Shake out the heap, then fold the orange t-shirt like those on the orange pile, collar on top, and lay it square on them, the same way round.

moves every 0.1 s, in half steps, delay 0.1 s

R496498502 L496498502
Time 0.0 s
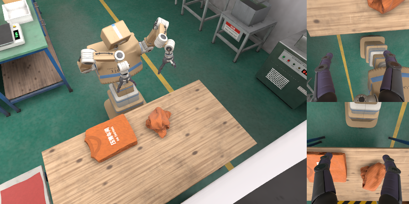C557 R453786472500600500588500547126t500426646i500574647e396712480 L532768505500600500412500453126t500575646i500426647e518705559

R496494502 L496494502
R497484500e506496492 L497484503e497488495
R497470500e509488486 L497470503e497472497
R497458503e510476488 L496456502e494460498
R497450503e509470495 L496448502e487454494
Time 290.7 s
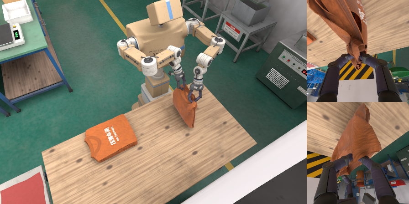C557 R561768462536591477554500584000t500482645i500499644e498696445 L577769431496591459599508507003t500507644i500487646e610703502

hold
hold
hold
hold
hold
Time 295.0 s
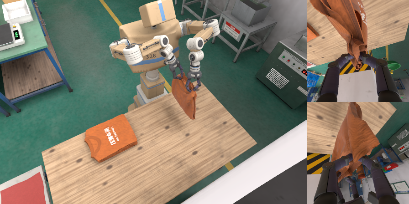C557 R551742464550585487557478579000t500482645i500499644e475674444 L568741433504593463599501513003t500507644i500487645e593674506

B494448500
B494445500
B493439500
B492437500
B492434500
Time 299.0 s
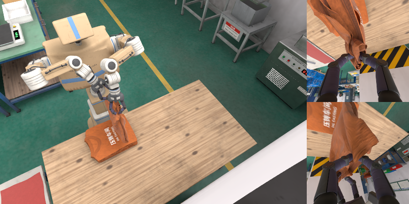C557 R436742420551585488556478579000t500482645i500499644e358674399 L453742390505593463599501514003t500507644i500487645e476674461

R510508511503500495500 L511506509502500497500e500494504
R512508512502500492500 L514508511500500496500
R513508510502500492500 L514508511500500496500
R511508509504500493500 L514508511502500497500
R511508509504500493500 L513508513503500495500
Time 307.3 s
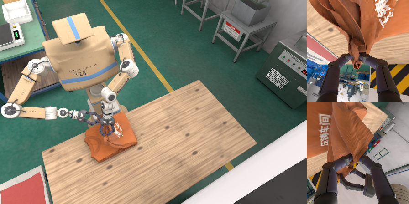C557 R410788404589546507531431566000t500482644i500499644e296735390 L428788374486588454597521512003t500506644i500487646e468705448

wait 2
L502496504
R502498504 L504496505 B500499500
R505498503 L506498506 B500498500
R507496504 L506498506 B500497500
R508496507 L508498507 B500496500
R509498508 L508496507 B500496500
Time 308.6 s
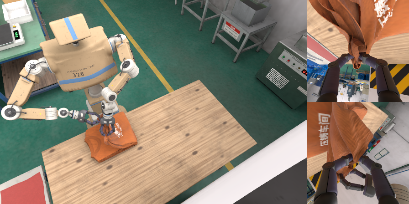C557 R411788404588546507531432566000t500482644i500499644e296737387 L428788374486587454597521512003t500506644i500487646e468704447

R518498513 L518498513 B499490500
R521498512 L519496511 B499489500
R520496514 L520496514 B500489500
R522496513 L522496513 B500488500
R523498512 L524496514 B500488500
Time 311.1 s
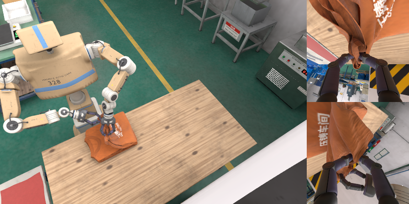C557 R411788404588546507531432566000t500482644i500499644e299747371 L429788374486587453597522512003t500506644i500487646e463700449

R526498518e535498507 L529498517 B500483500
R526498518 L529498517 B500484500
R528498515 L527498516 B500484500
R527496516 L527496516 B500484500
R523496516 L526496515 B500484501
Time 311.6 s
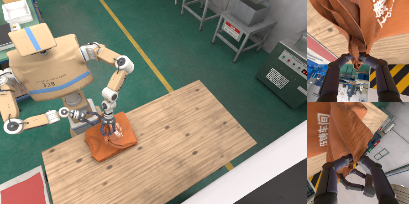C557 R411788404588546507531432566000t500482644i500499644e300748369 L429788374486587453597522512003t500506644i500487646e460701451

R521496515 L521496515 B499485501
R524496514 L521496515e510496515 B499485500
R522496513 L521496515e505492510 B500486500
R520498514 L522498513e507500511 B500486500
R519498511 L521498512 B500487500
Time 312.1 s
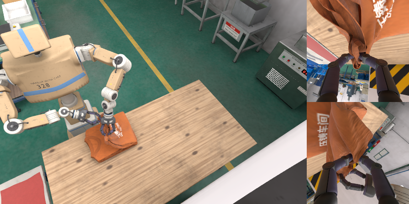C557 R411788404588546507531432566000t500482644i500499644e300748369 L429788374486587453597522512003t500506644i500487646e456700453

R518496513 L519496511 B500488500
R516496512 L516496512 B500489500
R516498512 L517496510 B500489500
R514498511 L514496511 B500490500
R514496508 L513496510 B500491500
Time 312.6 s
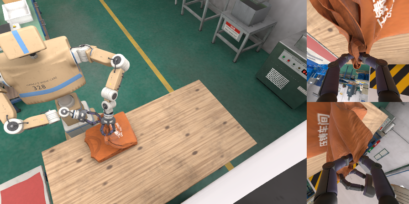C557 R411788404588546507531432566000t500482644i500499644e300749370 L429788374486587453597522512003t500506644i500487646e453700454

R512496507 L513496510 B500492500
R509496508 L512496507 B500492500
R508498507 L509498508 B499493500
R508496507 L506498506 B499494500
R505496508 L506496506 B500495500
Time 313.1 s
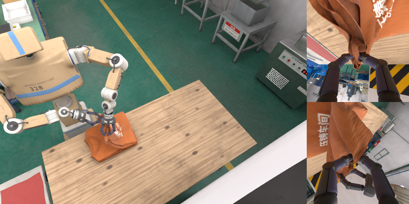C557 R411788404588546507531432566000t500482644i500499644e299749370 L429788374486587454597522512003t500506644i500487646e451700455

R504498505 L504496505 B500496500
R503498502 L502496504 B500497500
R501496503 L501496503 B500497500
R498496503 L499496502
hold
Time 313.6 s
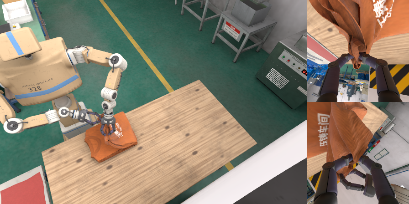C557 R411788404588546507531432566000t500482644i500499644e299749371 L429788374486587453597522512003t500506644i500487646e449701455

hold
hold
hold
hold
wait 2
R492502498 L491500499502500497500
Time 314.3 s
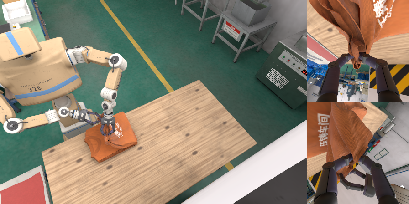C557 R411788404588546507531432566000t500482644i500499644e299749371 L429788374486587454597522512003t500506644i500487646e449701455

R486506496 L486506496502500492500
R479512492 L477512491506500487500
R476518490 L474516489508500484500
R475520487 L472518488509500482500
R476520490 L472520488509500482500
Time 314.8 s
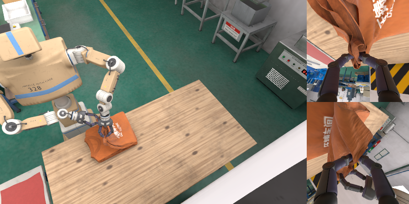C557 R408791403588546507531432566000t500482644i500499644e296750369 L426791372494590457598513513003t500507644i500487646e445700448

R476522490500502500500 L472520488509500482500
R476520490 L474520489508498484500
R475520487 L474520489509498485500
R476522490 L474520489508500486500
R477524488499500502500 L474522489506500487500
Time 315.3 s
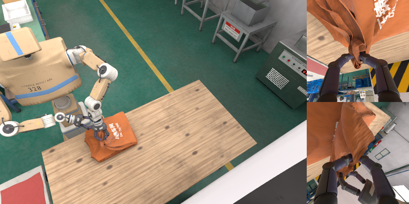C557 R402797399588546506531432566000t500482644i500499644e290753368 L420797369508593465599496513003t500507644i500487646e435701434

R477522488 L476522490506500487500
R477522488499500502500 L477522488507500485500e455532462
R477522491 L476522490506500487500e456532464
R478524489499500502500 L476524490507500488500
R480522490499500502500 L480520490506500487500
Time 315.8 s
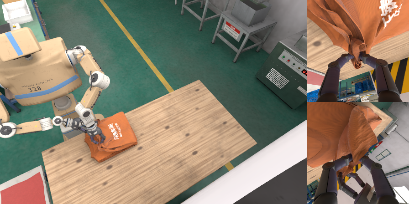C557 R396804396588548506532432566000t500482644i500499644e285756367 L414804366519594470598484513003t500507644i500488645e424707424

R484518492499500502500 L481518493504500489500
R486512496 L486512496502500492500
R491506499 L494504499
hold
hold
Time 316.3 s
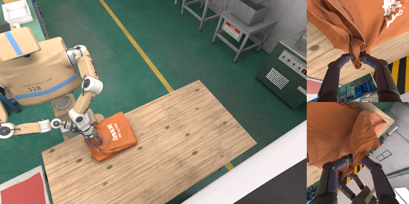C557 R392809394587548506533433567000t500482644i500499644e282757367 L410809364526593474596476512003t500507644i500488645e415711419

hold
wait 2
R497496501 L497498501
hold
R497498501
L498496503501500498500
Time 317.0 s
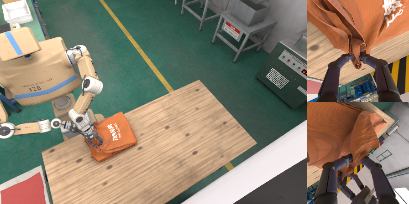C557 R392809394587549506533433567000t500482644i500499644e282757367 L410809363526593474596476512003t500507644i500488645e415712419

hold
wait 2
L499498502
hold
Le510522506
L497496501e517542510
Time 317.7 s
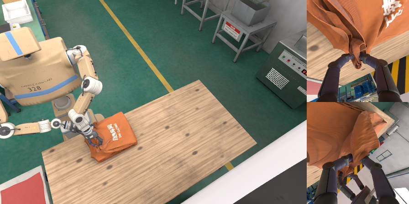C557 R392809394587549506533433567000t500482644i500499644e282757367 L410809363527593474596475512003t500507644i500488645e414712419

Re506494494 Le518550513
Le513548513
Le510552515
Le505552515
Le500546512
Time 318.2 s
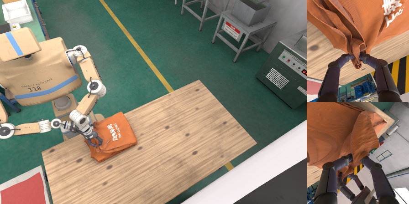C557 R392809394587549506533433567000t500482644i500499644e282756366 L410809363527593474596476512003t500507644i500488645e418724422

L498498503e497548512
Le494548513
Le490546513
R497498501497498501500 L497500501
R496500500494496499500 L496502500501500498500
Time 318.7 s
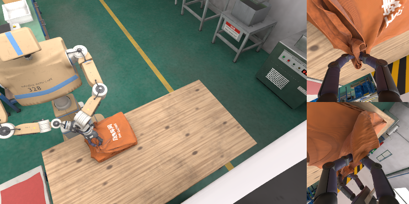C557 R392809394587549506533433567000t500482644i500499644e282756366 L410809363527593474596475511003t500507644i500488645e418736426

R495504497489494498500 L493502496500500496500
R491508495485492498500 L491504495501500494500
R491508495481490496500 L492508493502500492500
R491510495479488497500 L492508493504500493500
R491510495480488498500 L492506493503500495500
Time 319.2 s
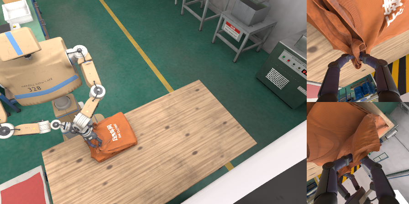C557 R391811393588548506527440575000t500482644i500499644e282756366 L409811362530592476595472511003t500507644i500488645e414737424

R491508495481490496500 L491506495501500494500
R493508496481490496500 L491508495502500492500
R493510496480488498500 L491508495503500495500
R493508496479488497500 L493508496503500495500
R493508496479490497500 L493508496501500494500
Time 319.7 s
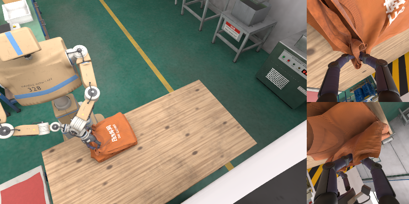C557 R390814391588546507517455587000t500482644i500499644e282755366 L408814360535591479594466510003t500507645i500488645e406737421

R493510496480490498500 L492508498
R493508496481490496500 L492508498502500497500
R493508496480490495500 L492508498502500497500
R491508495479490497500 L493506496500500496500
R492506498483490497500 L494506499500502496500
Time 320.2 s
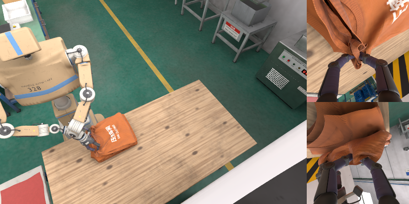C557 R388817389589544507507471596000t500482644i500499644e282756366 L406817358539590481592462510003t500507645i500488645e400737419

R497504498488492497500 L496504500502502497500
R498502499491496499500 L497500501501500498500
hold
R498498503498500499500
hold
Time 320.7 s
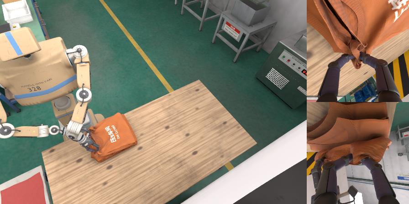C557 R387819388590544507501482598000t500482644i500499644e282755366 L405819357541589482591460509003t500507645i500488645e395737418

R499498502
hold
hold
L499496506
hold
hold
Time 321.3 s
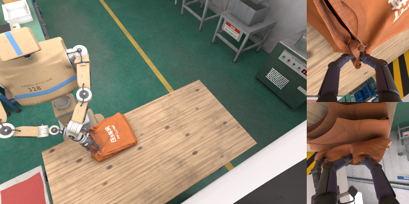C557 R387819388590543507501482598000t500482644i500499644e282756366 L405819357541589482591460509003t500507645i500488645e396737418

hold
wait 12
R499498502506502501500 L500498504
R499498502511506502500 L498498503
R497500501518510501500 L498500503
R496500502524512503500 L498500503
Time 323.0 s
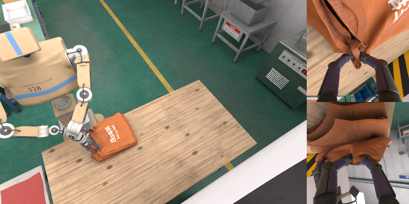C557 R387819388590544507503478597000t500482644i500499644e281756366 L405819357541589482591460509003t500507645i500488645e396737418

R496502502526514504500e499504502 L498500503
R497502501526514504500 L498500503
R499502502526512504500 L498502503
R497500501526512504500
R497500501524514503500 L498500503
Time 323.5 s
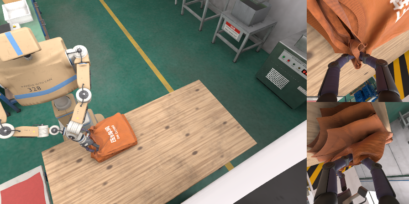C557 R387820388589545507515456588000t500482644i500499644e280758367 L405820357541589482591460509003t500507645i500488645e395737418

R497502501525514501500 L498500503
R499502502527514502500 L498502503
R499502502526514504500
R499500502526514504500 L498500503
R497500501526512504500 L498500503
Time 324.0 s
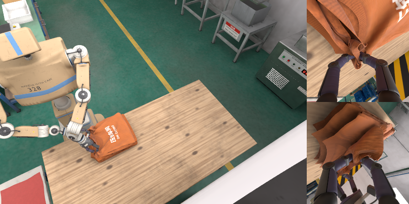C557 R387821388589545506527437573000t500482644i500499644e278761369 L405821357541589482591460509003t500507645i500488645e394738418

R497500501521510503500 L498500503
R497500501513508501500
R499498502507504500500 L500498504
hold
hold
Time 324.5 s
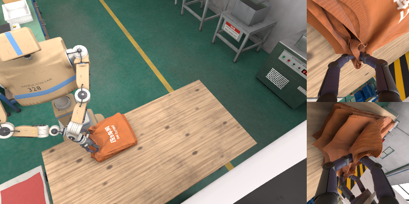C557 R386822388588546507534427559000t500482644i500499644e276762370 L404822357541589482591460509003t500507645i500488645e393738418

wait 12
L498496503i500543469
Rt500524488i500472477 L498496503499500502500t500479487i500535479
R496496502t500509497i500498495 L498496503t500498497i500512494
Rt500496501i500521502 L498496503499500502500t500514501i500491501
Rt500493502i500526503 L497496505498500503500t500517501i500487501
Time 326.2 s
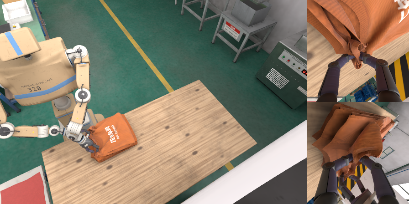C557 R386822388588546507534427559001t500482644i500500644e276762370 L404822357540590482592461509004t500509645i500489645e393738418

R499496502t500490502i500526503 Lt500516502i500484502
Rt500495501i500513501 L500496504499500502500t500508501i500491501
R497496501i500503500 L498494503499500502500t500501500i500497500
Li500501500
Rt500504499i500495499 L498496503499500502500t500496499i500505499
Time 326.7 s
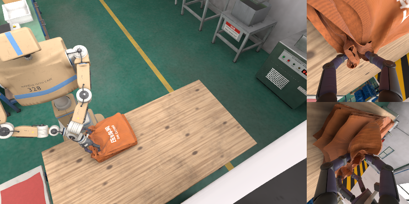C557 R386822388588546507534427559034t500475646i500526646e276762369 L404822356538590481592463510035t500526646i500475646e395738418

R499496502t500508498i500489497 L498496503498500503500t500492498i500512497
Rt500511497i500485496 L498494503t500489497i500517495
Rt500507499i500491498 Lt500492498i500511497
R497498501t500503500i500497500 L499496502499500502500t500497500i500504500
Ri500501501 Li500499502
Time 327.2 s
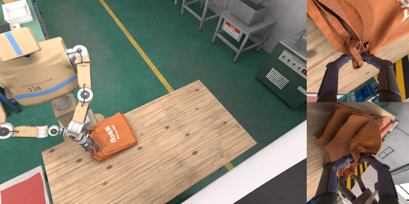C557 R385821387588546507534427559011t500485644i500513643e275762369 L403821356537591480593464510010t500515643i500489643e396738418

Rt500500501i500502502 L500496504t500501501i500497502
Ri500502502 Lt500501501
Rt500499501i500502501 Li500498501
Rt500500501 Li500498501
Li500498501
Lt500500501
Ri500501501
hold
